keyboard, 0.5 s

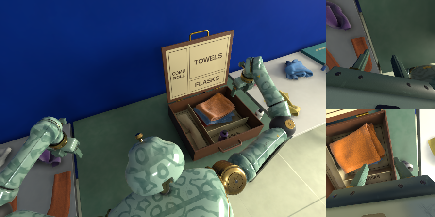R 381 728 736, -3 98 19, 93 -5 36, 68. L -422 710 375, -4 100 9, 99 5 -12, 59. Base. Camera 924, -3 75 66, 100 5 0

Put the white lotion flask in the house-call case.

R> d43 f1 s7 k2
